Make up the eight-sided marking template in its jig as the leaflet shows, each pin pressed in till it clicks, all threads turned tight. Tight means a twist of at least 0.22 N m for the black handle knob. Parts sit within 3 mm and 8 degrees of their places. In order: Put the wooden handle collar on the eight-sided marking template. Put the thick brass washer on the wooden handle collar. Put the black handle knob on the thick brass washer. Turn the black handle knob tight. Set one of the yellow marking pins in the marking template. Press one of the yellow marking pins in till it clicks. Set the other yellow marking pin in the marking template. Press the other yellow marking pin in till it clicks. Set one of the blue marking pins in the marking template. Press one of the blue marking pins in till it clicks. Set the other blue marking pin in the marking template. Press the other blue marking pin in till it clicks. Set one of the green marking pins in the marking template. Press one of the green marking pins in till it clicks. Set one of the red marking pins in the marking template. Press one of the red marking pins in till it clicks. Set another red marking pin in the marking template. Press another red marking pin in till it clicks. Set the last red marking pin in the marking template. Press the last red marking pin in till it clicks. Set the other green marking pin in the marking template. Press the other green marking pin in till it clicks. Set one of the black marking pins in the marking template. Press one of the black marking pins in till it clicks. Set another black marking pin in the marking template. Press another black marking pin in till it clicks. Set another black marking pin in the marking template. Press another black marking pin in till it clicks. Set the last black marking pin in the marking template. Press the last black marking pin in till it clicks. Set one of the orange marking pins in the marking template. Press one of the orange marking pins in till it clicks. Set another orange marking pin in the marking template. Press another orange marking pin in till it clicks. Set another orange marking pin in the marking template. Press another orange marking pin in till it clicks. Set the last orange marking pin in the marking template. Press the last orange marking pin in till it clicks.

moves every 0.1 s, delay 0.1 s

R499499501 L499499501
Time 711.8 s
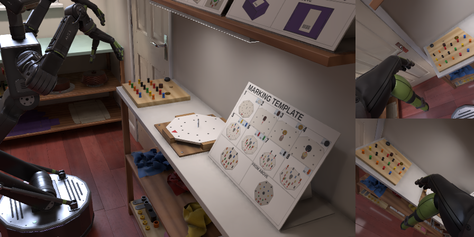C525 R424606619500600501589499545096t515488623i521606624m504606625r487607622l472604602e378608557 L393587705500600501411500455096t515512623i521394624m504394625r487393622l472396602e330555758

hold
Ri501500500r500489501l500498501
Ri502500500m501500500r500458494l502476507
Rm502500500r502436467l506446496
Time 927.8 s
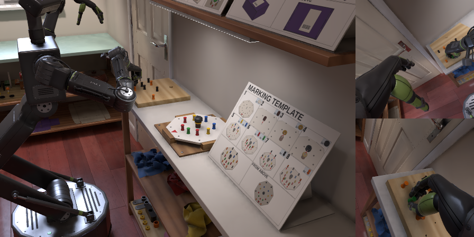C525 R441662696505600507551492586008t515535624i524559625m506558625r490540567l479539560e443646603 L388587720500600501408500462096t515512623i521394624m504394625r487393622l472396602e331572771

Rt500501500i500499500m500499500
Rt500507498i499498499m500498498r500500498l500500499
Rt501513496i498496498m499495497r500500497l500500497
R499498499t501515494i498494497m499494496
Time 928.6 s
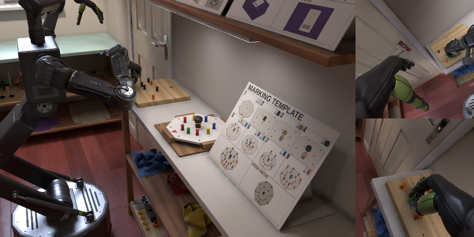C525 R441658696505600507551492586003t515538624i524557625m506555624r490540562l479539556e444644604 L388587720500600501408500462096t515512623i521394624m504394625r487393622l472396602e331571771

R514477473500505500500r500500497l500500498
R520484459500507500500
R524491452500509500500r500501497l500500498
R525496450500510500500
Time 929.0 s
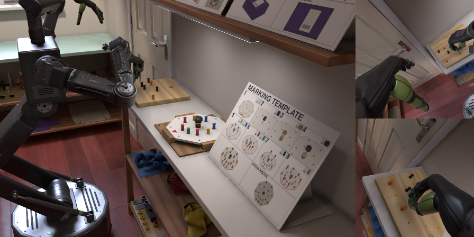C525 R447648686505600507557492582003t515537624i524557625m506555625r490540559l479540554e445639596 L388587720500600500408500462096t515512623i521394624m504394625r487393622l472396602e331571771

R525498450500511500500
R525499451500512500500r499501499l500501499
R525500451499513500500
R525500451499514500500e482491458
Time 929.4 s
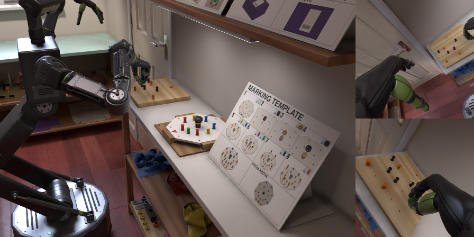C525 R458647664506600506570491571003t515537624i524557625m506555625r490541557l479540552e440638577 L388587720500600501408500462096t515512623i521394624m504394625r487393622l472396602e331571771

R525500451500514500500r500501499l500501499
R525500451500514500500
R525500451499514500500
R525500451499514500500
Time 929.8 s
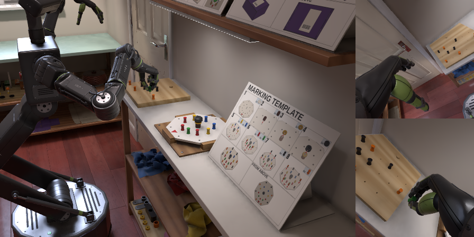C525 R469648643507600505583492555003t515537624i524557625m506555625r490542556l478542551e432634559 L388587720500600501408500462096t515512623i521394624m504394625r487393622l472396602e331571771

R525500452500514500500
R525500452500514500500
R525500452500514500500
R526499451499514499500
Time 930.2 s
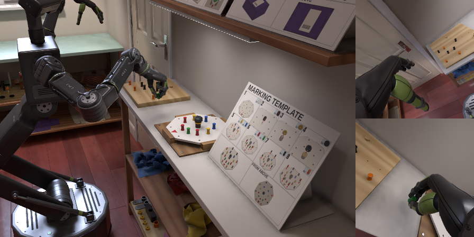C525 R480648622507600503593492537003t515537624i524557625m506555625r490542556l478542551e422630547 L388587720500600501408500462096t515512623i521394624m504394625r487393622l472396602e331571771

R525500451499513499500
R525500452500511500500
R525501452500510500500
R525501453500510500500
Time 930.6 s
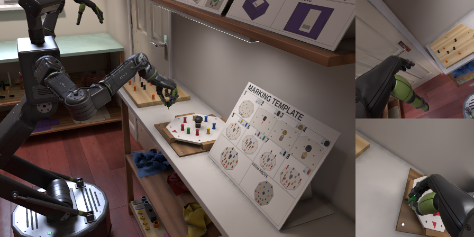C525 R491648600508600502598492519003t515537624i524557625m506555625r490542556l478542551e415625541 L388587719500600501408500462096t515512623i521394624m504394625r487393622l472396602e331571771

R523504457499508500500
R519506463499506499500t502514495m500495498r500501500
R512509475499504499500
R506510487
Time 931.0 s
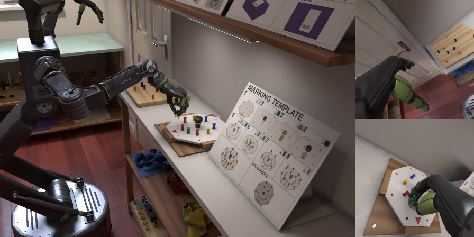C525 R501650581508600501599492507003t515537624i524557625m506555625r490542556l478542551e412623538 L388587719500600501408500462096t515512623i521394624m504394625r487393622l472396602e331571771

R502506496
hold
hold
hold
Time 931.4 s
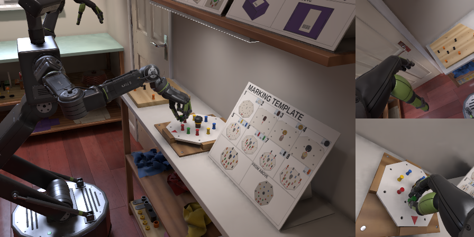C525 R503653578508600500599492506003t515537624i524557625m506555625r490543556l478542551e411623538 L388587719500600501408500462096t515512623i521394624m504394625r487393622l472396602e331571771

hold
hold
R500499502
R500498503
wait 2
R499499501
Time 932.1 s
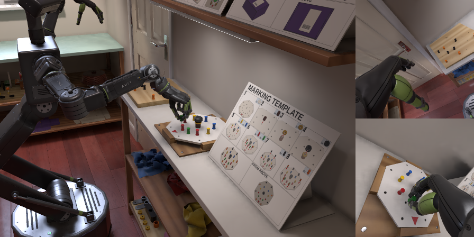C525 R503653578508600500599492506003t515537624i524557625m506555625r490543556l478542551e411623538 L388587719500600501408500462096t515512623i521394624m504394625r487393622l472396602e331571771

hold
R499501501t502518494i497489496m499492497
R499504501t502519493
R499506501i497488495m499492496
R499506500501500500500
R499506500
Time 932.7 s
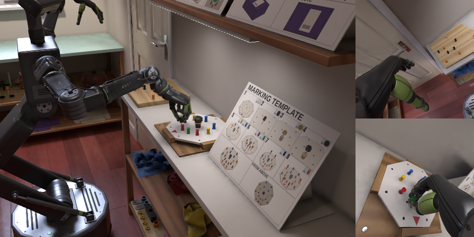C525 R503655578508600500599492506003t515538624i524557626m506554625r490543556l478542551e411623538 L388587719500600501408500462096t515512623i521394624m504394625r487393622l472396602e331571771

R499507501t502516494i498490496m500494497
R499509501t502514495m501496498
R499510500t502516494m500495498
R499509500t502518493i498488496m500493497
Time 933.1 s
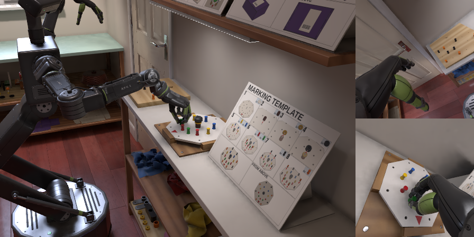C525 R503658578509600501599491506003t515538624i524557625m506554625r490543556l478542551e410623537 L387587719500600501408500462096t515512623i521394624m504394625r487393622l472396602e331571771

Rt502519493
hold
Rt502518493i497488495
hold
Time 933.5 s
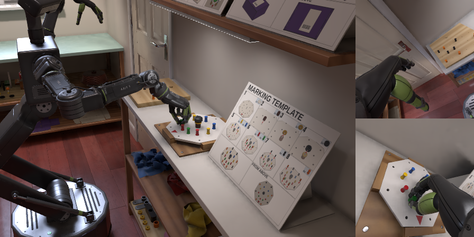C525 R503658578510600501599490505002t515538624i524557626m506555625r490543556l478542551e410623537 L387587720500600501408500462096t515512623i521394624m504394625r487393622l472396602e331571771

R500505501t501509497i498494498m500496499
R500501501t500501500i501500500m500500501
R500499501t500498500i500502500m500502500
R500498501t500496500i500504500m500504500
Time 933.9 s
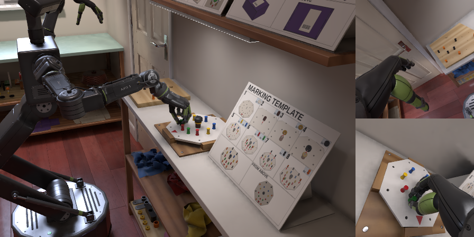C525 R503658578509600501599491505004t515537624i524557626m506555626r490543556l478542551e410623537 L387587719500600501408500462096t515512623i521394624m504394625r487393622l472396602e331571771

R500491501t500495499i499505499m500507499r500499502l500499501
R502481501t500494500i499505500m500508500r500498504l501497503
R503480501t500497500i500502500m500504500r500499503l500499504
R501488502r500499506l500499503
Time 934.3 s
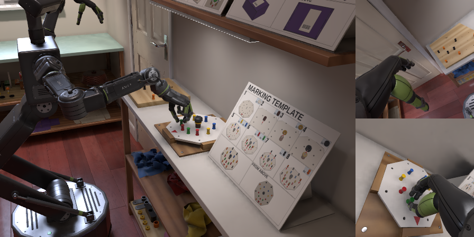C525 R504654578508600501599492505014t515532624i524562625m506561625r490542558l478541552e411623538 L388587719500600501408500462096t515512623i521394624m504394625r487393622l472396602e331571771

Ri500499500l500501504
R499499501r500499505l501499504
Rr500500502l501499504
Rt500504500i500495500m500495500r500500502
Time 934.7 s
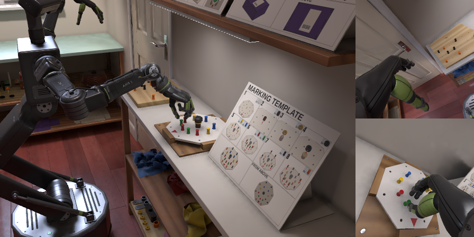C525 R504652578508600501599492506017t515531624i524563625m506563625r490541564l478540557e412624539 L388587719500600501408500462096t515512623i521394624m504394625r487393622l472396602e331571771

R500499500
R500500500t500504500i500495500m500495500
Rt500504500i500494500m500495500
R499500501i500494500m500495500
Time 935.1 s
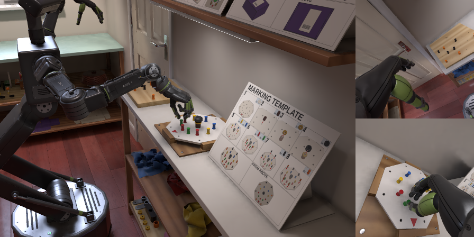C525 R504652578508600501599492506008t515535624i524558626m506558625r490541566l479539559e412624539 L388587719500600501408500462096t515512623i521394624m504394625r487393622l472396602e331571771

R499502501t500504500i500494500m500495500
R499506501t499504501m500495500
R499509500t499504500
R499512500t500504500
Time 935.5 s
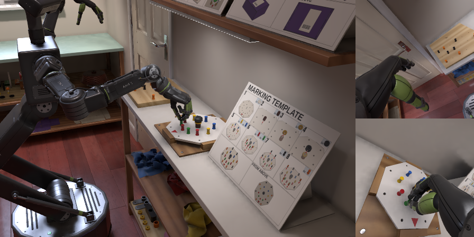C525 R504654578508600501599492506000t515539624i524552626m506552626r490541566l479539559e412624539 L388587719500600501408500462096t515512623i521394624m504394625r487393622l472396602e331571771

R499519500t501503499i499496499m500497499
R501520500m500497498r500500498l500501498
R501517500t500502499r500500497l500500497
R502517500499500502500t500502499i499497499
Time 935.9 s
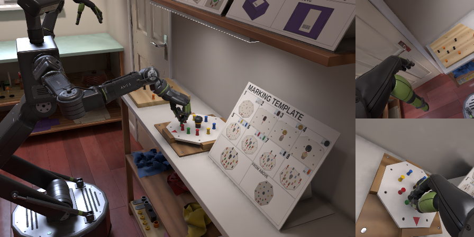C525 R503655578510599501599490505000t515542624i524551626m506552626r490541566l479539559e411623538 L386587720500600501408500462096t515512623i521394624m504394625r487393622l472396602e331571771

Rm500496498r500500497l500501498
hold
R502510500t500501500i499499499m500498499
R502497500t500495501i501506501m500504500r500500501l501500501
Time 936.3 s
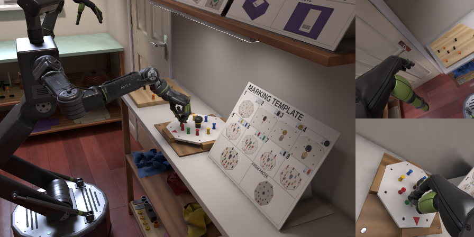C525 R503655578510599501599490505000t515542623i524550626m506552626r490541562l478540556e411624538 L387587720500600501408500462096t515512623i521394624m504394625r487393622l472396602e331571771

R501488505t500489501i501509500m500511500r500500503l500500502e504498502
R498483514500498500500t500487501i502515501m500514500r500501503
R492484527500496499500i500515500r500500502l500500502
R487490541500494500500t500495500i499508499r500500502
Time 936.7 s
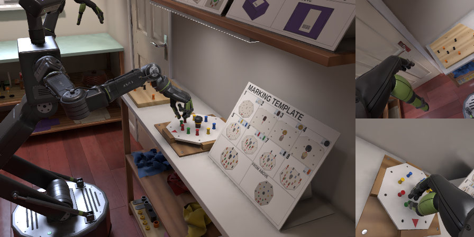C525 R504652580508600501599492507010t515533624i524557626m506561626r490541564l478540557e413624539 L388587719499600501408500462096t515512623i521394624m504394625r487393622l472396602e331571771

R485494549500492500500
R485498553500490500500l500499501
R485499553500489500500
R485500553500489500500
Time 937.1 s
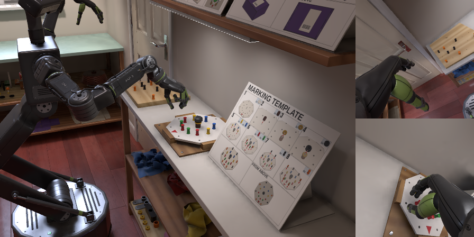C525 R498649600508600501598492518022t515529624i523565625m506566625r490541566l479540559e419628544 L388587719500600501408500462096t515512623i521394624m504394625r487393622l472396602e331571771

R484501553500488500500
R484501553500487500500
R484501553500487500500
R484500553500487500500
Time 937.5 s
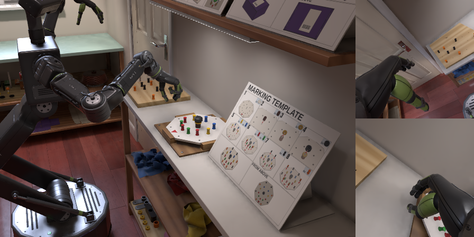C525 R492650622508600502593492535022t515528624i523565625m506566625r490541566l478539559e427633553 L388587719500600501408500462096t515512623i521394624m504394625r487393622l472396602e331571771

R484500553501487500500e519507529
R485501552501487500500e518505531
R485501552500487500500
R484501552500488500500
